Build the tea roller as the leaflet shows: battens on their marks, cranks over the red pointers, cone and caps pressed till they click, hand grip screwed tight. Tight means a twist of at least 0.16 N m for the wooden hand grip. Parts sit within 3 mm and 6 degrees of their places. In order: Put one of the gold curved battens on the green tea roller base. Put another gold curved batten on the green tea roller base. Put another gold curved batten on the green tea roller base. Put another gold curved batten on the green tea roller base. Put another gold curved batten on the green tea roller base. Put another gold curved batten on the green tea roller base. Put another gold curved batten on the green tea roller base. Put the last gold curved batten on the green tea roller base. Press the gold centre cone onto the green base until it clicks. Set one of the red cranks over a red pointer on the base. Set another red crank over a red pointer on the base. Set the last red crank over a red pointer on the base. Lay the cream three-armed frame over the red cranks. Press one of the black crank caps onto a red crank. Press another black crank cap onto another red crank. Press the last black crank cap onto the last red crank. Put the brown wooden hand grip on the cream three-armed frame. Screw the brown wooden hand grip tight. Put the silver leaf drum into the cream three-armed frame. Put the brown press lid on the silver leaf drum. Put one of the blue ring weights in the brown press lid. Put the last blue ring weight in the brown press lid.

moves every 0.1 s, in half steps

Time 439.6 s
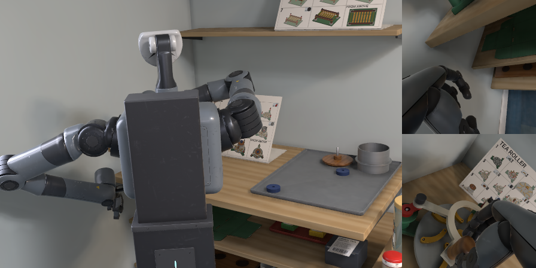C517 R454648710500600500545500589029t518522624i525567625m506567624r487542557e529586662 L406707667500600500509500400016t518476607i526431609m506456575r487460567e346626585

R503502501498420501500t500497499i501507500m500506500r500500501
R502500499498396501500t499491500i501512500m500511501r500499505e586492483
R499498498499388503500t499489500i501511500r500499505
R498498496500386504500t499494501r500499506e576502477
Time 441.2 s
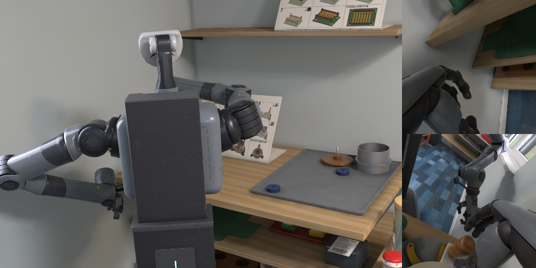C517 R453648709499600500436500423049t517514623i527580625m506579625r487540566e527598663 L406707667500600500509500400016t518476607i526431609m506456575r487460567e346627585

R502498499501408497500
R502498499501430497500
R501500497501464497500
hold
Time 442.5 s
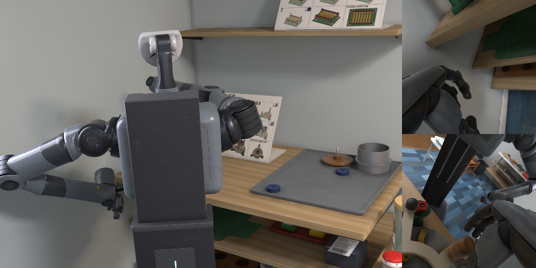C517 R454648708500600500472500404047t517515624i526578625m506578625r487540566e503597659 L406707667500600500509500400016t518476607i526431609m506456575r487460567e346626585

Rt500512500i499488500m500487500
Rt500512500i499488500m500487500
Rt500512500i499487500m500487500
Rt500498500i499494500m500494500
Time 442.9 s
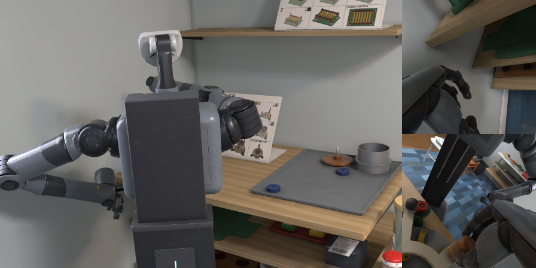C517 R454648708500600500472500404025t517524625i525566626m506565626r487540566e502597659 L406707667500600500509500400016t518476607i526431609m506456575r487460567e346626585

Rt500505498i500497499m500497498
Rt501517495i500494497m500493496r500500498
Rt503528491i499490496m500490494r500500497
Rt503529490i499487495m500488494
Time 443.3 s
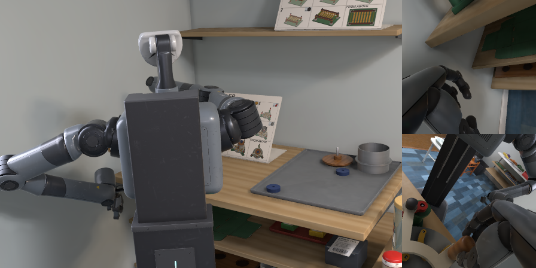C517 R454648708500600500472500404023t517526623i525565625m506564625r487540564e502597659 L406707667500600500509500400016t518476607i526431609m506456575r487460567e346626585

Ri499486495m500486494r500500497
Ri499486496r500500497
hold
Rr500500497
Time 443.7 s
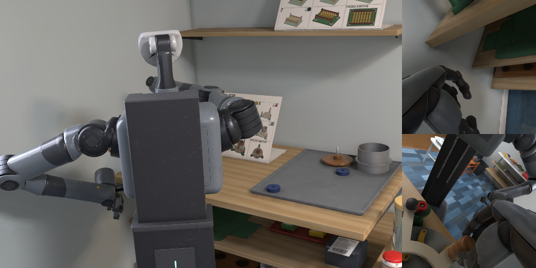C517 R454648708500600500472500404022t517526623i525565625m506564625r487540561e502597659 L406707667500600500509500400016t518476607i526431609m506456575r487460567e346626585

R499500498500506500500
R499502498500536500500e568496519
R500504500500570500500r500501498
R502506499499594498500
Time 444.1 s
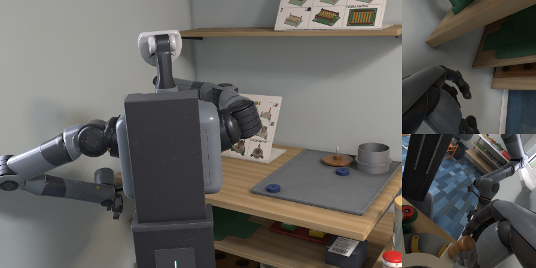C517 R453648708501600500440501420022t516526623i525565625m506564625r487541558e516596662 L406707667500600500509500400016t518476607i526431609m506456575r487460567e346626585

R502506499500608500500e648488499
R502506499498614501500t504527491r500501499
R501506502498614501500e611456475
R501508502498602501500
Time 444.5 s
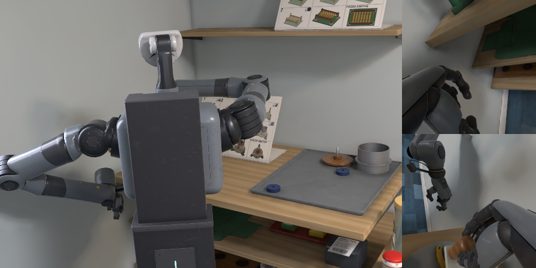C517 R453648709501600500400501490022t516526623i525565625m506564625r487542557e543590660 L406707667500600500509500400016t518476607i526431609m506456575r487460567e346627585

R503508501500586500500
R503508501500578500500
R503508501498574501500
R503510501497570499500
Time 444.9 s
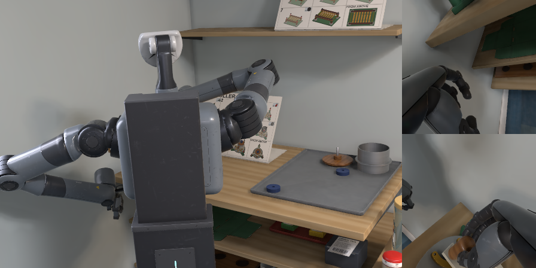C517 R453648709500600500412500547022t516526623i525565625m506564625r487542557e549577655 L406707667500600500509500400016t518476607i526431609m506456575r487460567e346627585

R503510501499568498500e499478494
R503510501501570497500e508528507
R503512501498586496500e500558518
R504512503498606496500e472548524
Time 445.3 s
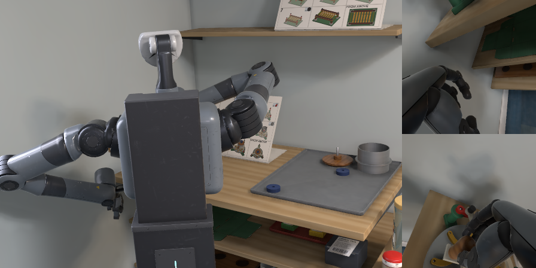C517 R453647709500600499454501589022t516526623i525565625m506564624r487542557e549579656 L406707667500600500509500400016t518476607i526431609m506456575r487460567e346627585

R506510504500616496500e440520524
R506510504500616496500e417504522
R506510504500610496500e411506519
R506510504500598496500t503521494i499489497m500490496r500501499e412510513
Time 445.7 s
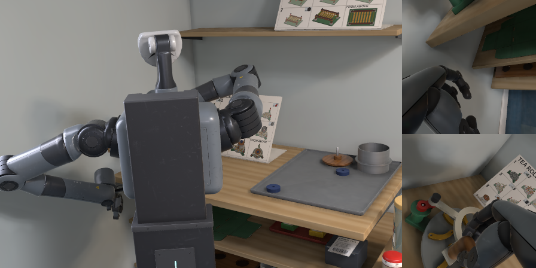C517 R453647709499600500535501594022t517526623i525565625m506564624r487542557e534581660 L406706667500600500509500400016t518476607i526431609m506456575r487460567e346626585

R506510504500560496500t501507499i500496499m500497499r500501500
R504508503t500499500i500501500m500501500r500499500
R504508503499504498500i500502500m500502500r500499501
R504506503500494500500t500499500i500503500m500503500
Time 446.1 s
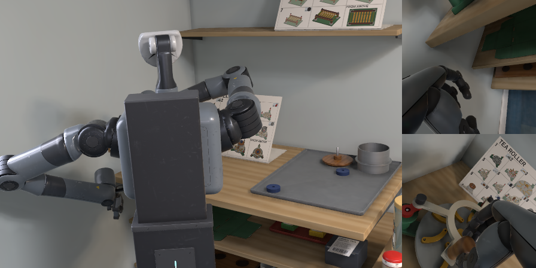C517 R453648709500600499550501586027t516522624i525567625m506565624r487542557e527582661 L406707667500600500509500400016t518476607i526431609m506456575r487460567e346627585

R501504502500460500500t500500499i500503500m500503500
R500500500500420500500t500497499i501506500m500506500r500500501e570494491
R500498500499396503500t500491499i501510500m500511500r500499505
R499496498500388504500t500489500i501510500m500512500r500498506e587500480
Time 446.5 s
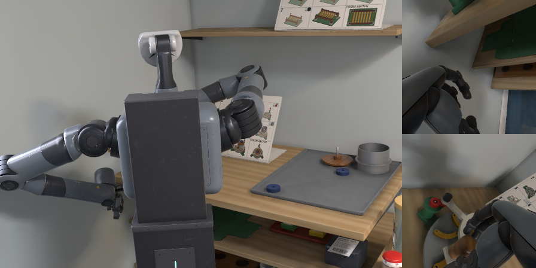C517 R453648710500600499491501600041t516517623i526575625m506574624r487541560e540582659 L406706667500600500509500400016t518476607i526431609m506456575r487460567e346626585

R499498498500386504500t500494500r500499506
R496498497502388504500t500499501r500500504e553492480
R497498499502402504500r500500503
R498494501500418504500
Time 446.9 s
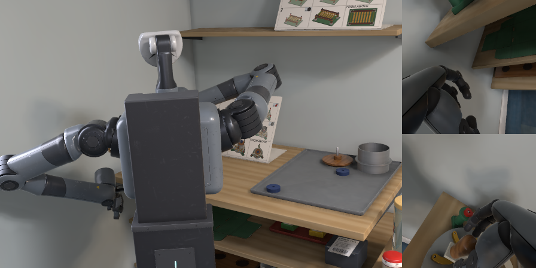C517 R453649709501600499424501565050t516513624i526579625m506580624r487540566e551581655 L406707667500600500509500400016t518476607i526431609m506456575r487460567e346627585

R498496501500424504500
R498496501501424502500e497542511
R498498501501422502500
R500498500499418503500
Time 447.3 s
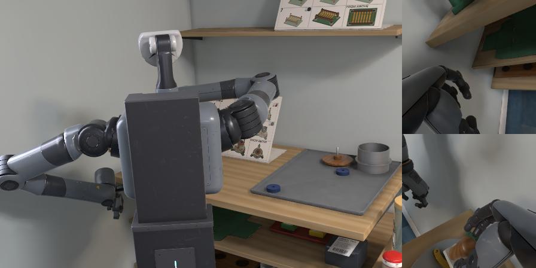C517 R453648709500600500401500512049t516514624i526579625m506580624r487540566e550588657 L406707667500600500509500400016t518476607i526431609m506456575r487460567e346626585

R500498500501408502500
R500498500500396500500
R500498500500388500500
R499498498500386500500e363510514
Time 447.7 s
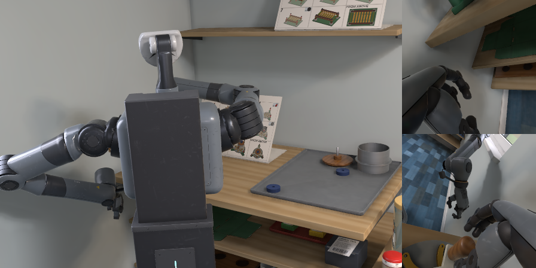C517 R453648709499600500422499438049t516514624i526579625m506580624r487540566e534599662 L406707667500600500509500400016t518476607i526431609m506456575r487460567e346626585

R499498498500398500500
R500498500502412499500
R502500499501430497500
R502498499501462497500
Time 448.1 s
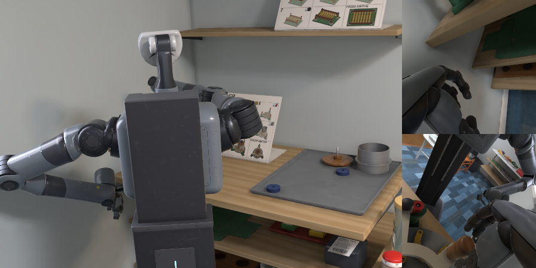C517 R453648708498600499470498405049t516514624i526579625m506580624r487540566e505598660 L406707667500600500509500400016t518476607i526431609m506456575r487460567e346626585

R502498499503488496500
hold
R504498500501500497500
hold
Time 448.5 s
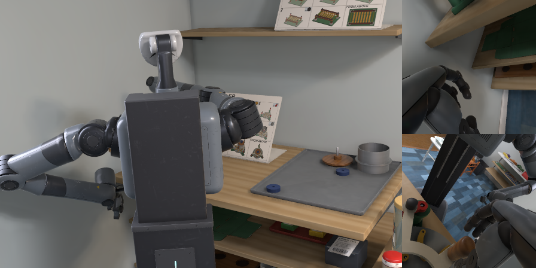C517 R453648708500600500472500404049t516514624i526579625m506580624r487540566e503597659 L406707667500600500509500400016t518476607i526431609m506456575r487460567e346626585

R503500501
R505502502501500497500t500504500i500496500m500496500
Rt500510500i499491500m500491500
Rt500512500i499488500m500488500
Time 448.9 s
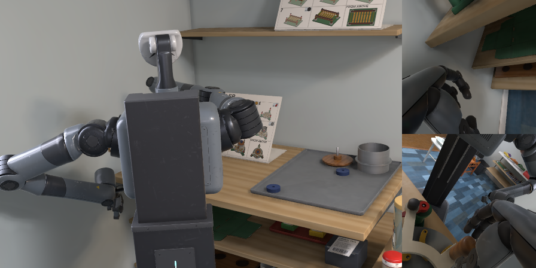C517 R454648708501600500472500404038t516520624i526573625m506574624r487540566e503597659 L406707667500600500509500400016t518476607i526431609m506456575r487460567e346626585

Rt500512500i499488500m500488500
Rt500512500i499488500m500488500
Rt500502499i500499500m500497500
Rt501512496i500496498m500496497r500500499
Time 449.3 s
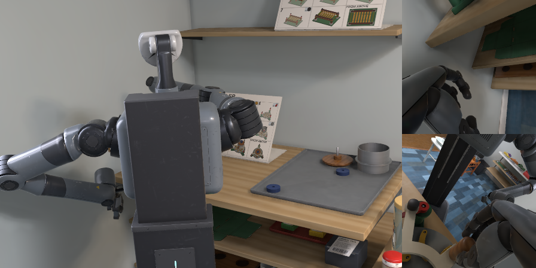C517 R454648708501600500472500404026t516524625i525566625m506567626r487540566e503597659 L406707667500600500509500400016t518476607i526431609m506456575r487460567e346626585

Rt502522492i499492496m500492495r500500497
Rt503528490i499488496m500489494
Rt502521493i499491497m500490496r500500497
Rt502516495i499493498m500492497r500500497
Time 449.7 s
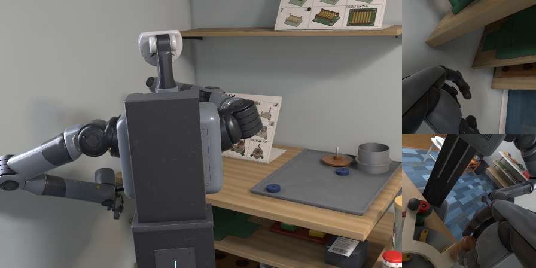C517 R454648708501600500472500404023t517527623i525565624m506567624r487540563e503597659 L406707667500600500509500400016t518476607i526431609m506456575r487460567e346626585

hold
R498500501500510500500r500500497e516492505 Le500502500
R498502501500542500500r500500497e569488516
R500504500500572500500t502519494i499491497m500490496
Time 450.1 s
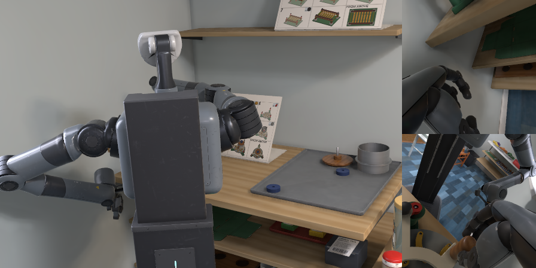C517 R453648709502600501453501412023t517527623i525565624m506567624r487540559e509596661 L406707667500600500509500400016t518476607i526431609m506456575r487460567e346627585

R502504499500594500500t502522493i499490497m500489496r500501498
R502504499500608500500t503524492i499489497m500488496
R501506502500614500500t503524492r500501499e633480483
R501506502500612500500r500501499
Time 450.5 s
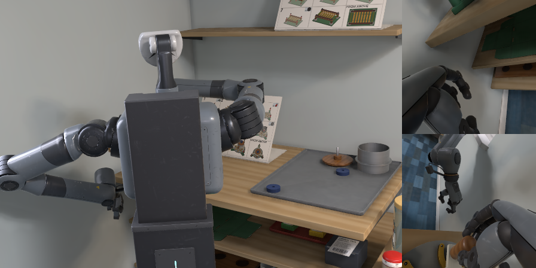C517 R453648709502600500404502473022t517528623i525565624m506568624r487541558e538594661 L406707667500600500509500400016t518476607i526431609m506456575r487460567e346627585

R502506504501600502500r500501499e578448473
R502506504501586502500
R505508504500578500500
R505508504500574500500
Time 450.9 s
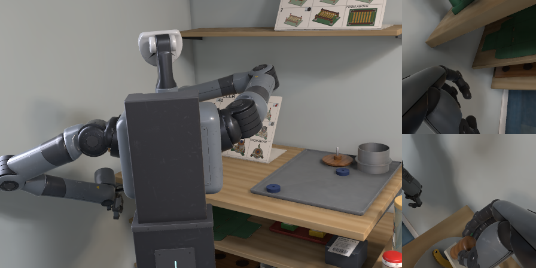C517 R453648709501600500407501536022t517528623i525565624m506568624r487542557e550581656 L406707667500600500509500400016t518476607i526431609m506456575r487460567e346627585

R505508504500572500500
R505508504499568498500e503492496
R506510504501572497500e508536507
R507510505501590497500e494544514
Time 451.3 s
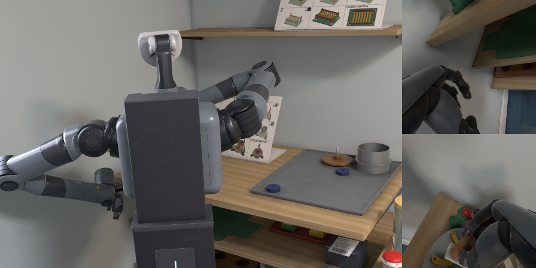C517 R452648709500600500439500579022t517528623i525565624m506568624r487542557e550579655 L406707667500600500509500400016t518476607i526431609m506456575r487460567e346627585

R508510507500606496500e461522520
R510510506500614496500e430504522
R511510508502616495500e416500521
R514510506502612495500e414506517
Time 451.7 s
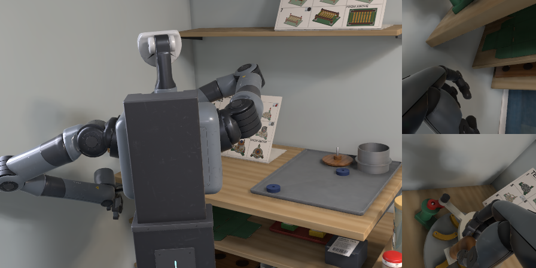C517 R452648710500600500518500598022t518528623i525565624m506567624r487542557e538581660 L406707667500600500509500400016t518476607i526431609m506456575r487460567e346627585

R515510503500596496500t500517495i499492498m500491497e421510512 L504500503
R513508504500556496500t499505499i500498499m500498499
Rt499500500i500501500m500501500
R513506503499504498500t500500499i500502500m500502500
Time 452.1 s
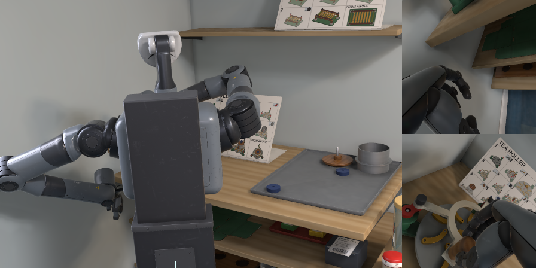C517 R453648710500600500551500586026t519524624i525566624m506567624r487542557e527582661 L406707667500600500509500400016t518476607i526431609m506456575r487460567e346627585

R510506502499492498500t499500499i500503500m500504500
R502502504500454500500t499501499i500503500m500504500 L500500500
R499500503500416500500t499498500i501507500m500507500r500499502e570494491
R500500500499396503500t499492501i501511501m500510501r500499505
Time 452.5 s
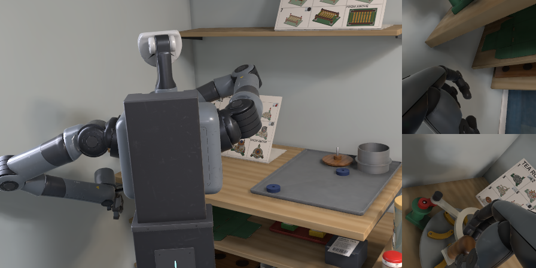C517 R454649710501600499511501599035t518521623i526571624m506573624r487542558e535581660 L406707668500600500509500400016t518476607i526431609m506456575r487460567e346627585

R501498497499386503500t499491501r500498506e588500479
R496498497499384503500t499494500r500499506
R495498498500390504500i500502500r500500505e549494482 L497500499
R496496502500404504500 L497500499
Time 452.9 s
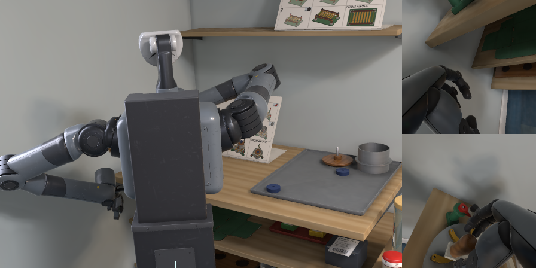C517 R453649709502600499434502575049t517513623i526579625m506579625r487540565e550581656 L406707667500600500509500400016t518476607i526431609m506456575r487460567e346626585

R499496503502418504500t500501500r500500502e511494495
R501496502502424504500
R501496502501424502500e501552511
R500498500501422502500 L501500502
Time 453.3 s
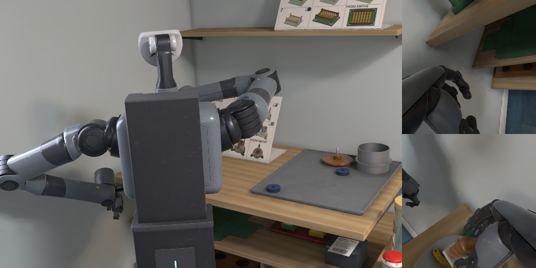C517 R453648709501600500403501526049t517514624i526579625m506580625r487540566e551585656 L406707667500600500509500400016t518476607i526431609m506456575r487460567e346626585

R500500500498418501500
R499498498498406501500
R499498498500394500500
R500498500500388500500e384526524
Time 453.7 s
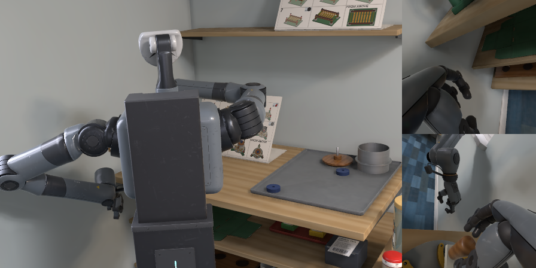C517 R453648709500600501411501454049t517514624i526579625m506580625r487540566e540597661 L406707667500600500509500400016t518476607i526431609m506456575r487460567e346627585

R500500500500386500500
R499500498499398498500
R502500499501412497500
R502498499501432497500
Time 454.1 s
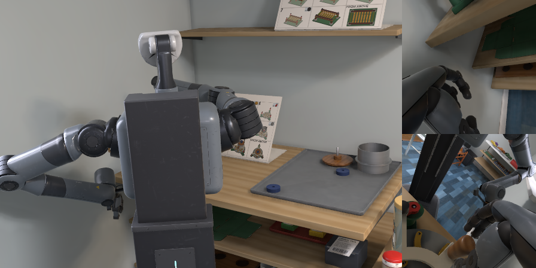C517 R453648709499600500464500407049t517514624i526579625m506580625r487540566e512598662 L406707667500600500509500400016t518476607i526431609m506456575r487460567e346627585

R504498498500466496500
L502500499
hold
hold
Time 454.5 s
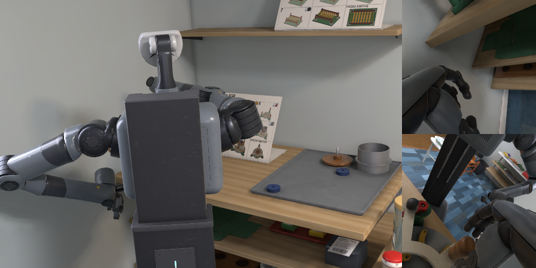C517 R454648708501600500472500404049t517514624i526579625m506580625r487540566e503598659 L406707667500600500509500400016t518476607i526431609m506456575r487460567e346627585

hold
R497500499500500500500
R496500497t500503500i500497500m500497500
Rt500508500i499491500m500491500
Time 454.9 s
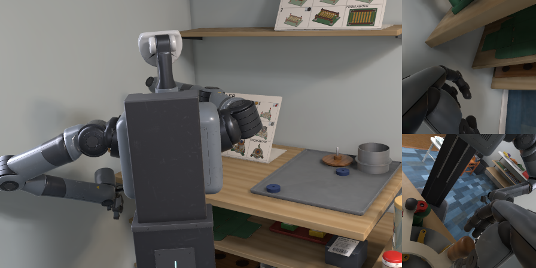C517 R453648708501600500472500404046t517516624i526578625m506578625r487540566e503598659 L406707667500600500509500400016t518476607i526431609m506456575r487460567e346627585

R500500500t500512500i499488500m500488500
Rt500511500i499487500m500488500
Rt500510500i499487500m500488500
Rt500501499i500499499m500500499
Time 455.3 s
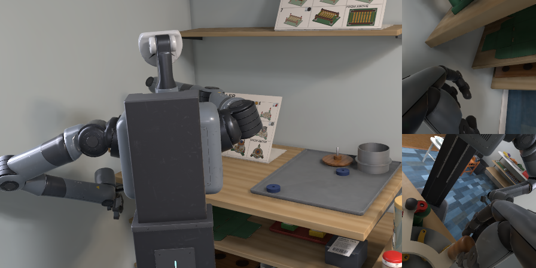C517 R453648708501600500472500404025t517524624i525566626m506565625r487540566e503598659 L406707667500600500509500400016t518476607i526431609m506456575r487460567e346627585

Rt501510497i500495498m500498498r500500498
Rt502521493i499492496m500494496r500500497
Rt502518495i499492497m500494497
Rt502518495i499489497m500492497r500500497
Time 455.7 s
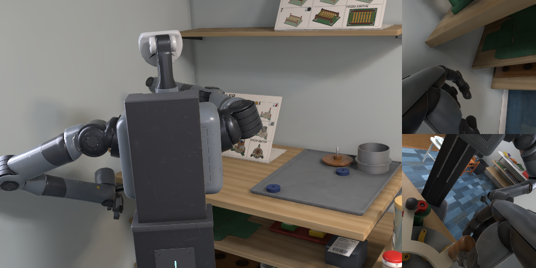C517 R453649708501600500472500404023t517526623i525566624m506565623r487540564e503598659 L406707667500600500509500400016t518476607i526431609m506456575r487460567e346627585

R499500498r500500497
hold
R500500500500504500500r500500497e511494503 Le500500500
R498502501500536500500e565496518
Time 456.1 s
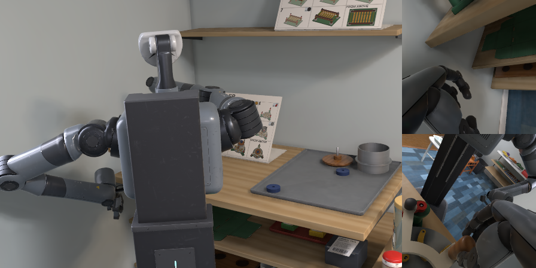C517 R453648708501600500467501405023t517526623i525566625m506565623r487540560e503597659 L406707667500600500509500400016t518476607i526431609m506456575r487460567e346627585

R498504501500570500500r500501497
R502506499500594500500t502520495i499489497m500491498e642498515 Le500500500
R502506499500608500500t502523493i499487496m500490497r500501498
R500506500498612501500t503525492i499486496m500489496r500501499e632476486
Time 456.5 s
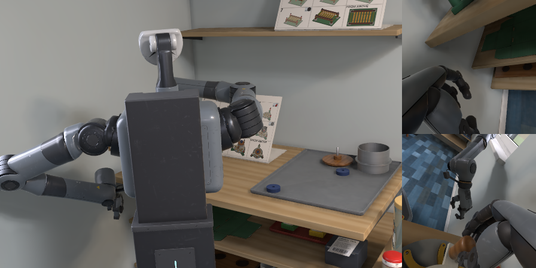C517 R453648709502600501413502451022t516526623i525565624m506565624r487541557e531596662 L406707667500600500509500400016t518476607i526431609m506456575r487460567e346626585

R500508500499612503500t504526492r500501499
R501508502501602502500r500501499
R501508502498588501500e547444478
R501508502498578501500e523434479
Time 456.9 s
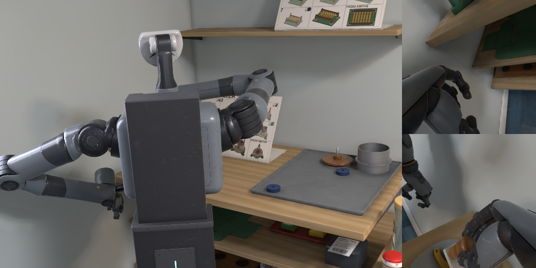C517 R452648709501600500402501522022t516526623i525565625m506565624r486543556e548585658 L406706667500600500509500400016t518476607i526431609m506456575r487460567e346627585

R501510502500574500500
R504510503500570500500
R503510501499568498500e503492496
R503510501499572498500e509542509
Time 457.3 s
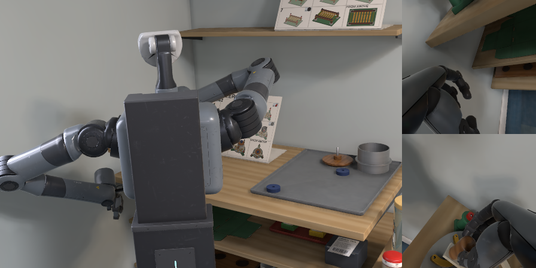C517 R452648709500600500427500568022t516527623i525565625m506565624r486543556e549576655 L406707667500600500509500400016t518476607i526431609m506456575r487460567e346627585

R504512503499588498500e497548515
R505512504501604497500e461524520
R505512504500612496500e435506522
R505512504500616496500e417506522
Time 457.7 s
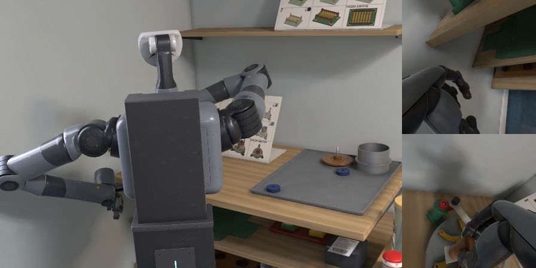C517 R452648709499600500495500600022t516526623i525565625m506565624r486543556e543581658 L406706667500600500509500400016t518476607i526431609m506456575r487460567e346627585

R507512505500612496500e408504518
R507510505500598496500t503520494i499490497m500491497
R506510504500558496500t501507498i500496499m500497499
R504508503500520496500t500499500i500501500m500501500
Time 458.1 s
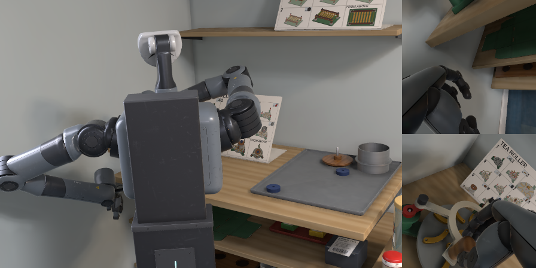C517 R453648710499600500550500587024t516525623i525565625m506565624r486543556e527582661 L406707667500600500509500400016t518476607i526431609m506456575r487460567e346627585

Rt500499500i500502500m500502500
R503508501499494498500t500499500i500503500m500503500
R501504502500460500500t500499500i500502500m500503500
R501498502500420500500t500497500i501507500m500506500r500499502
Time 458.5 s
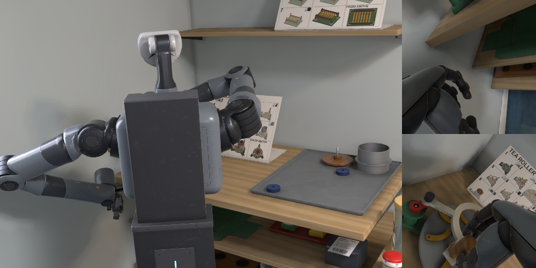C517 R452649710501600500531500595030t516522624i525568625m506568624r486543556e530582661 L406707667500600500509500400016t518476607i526431609m506456575r487460567e346627585

R502496499499396503500t500490500i501511500m500511501r500499505e587492485
R501498497499388503500t500489500i501510500m500510501r500497506
R499498498499386503500t500494500r500498506
R497498499500388504500r500499505e553490480
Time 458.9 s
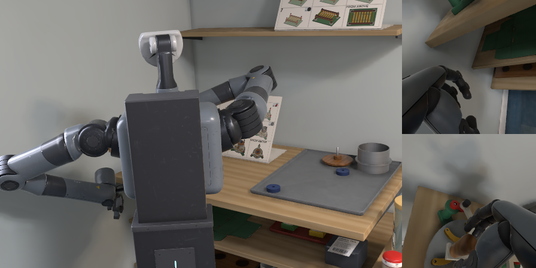C517 R453649709501600499451502587050t516513624i526579625m506579625r487540563e547582657 L406707667500600500509500400016t518476607i526431609m506456575r487460567e346627585

R498496501502402504500t500501500m500501500r500500504
R499494503502420504500
R498496501501428502500
R498496501501426502500e500540509
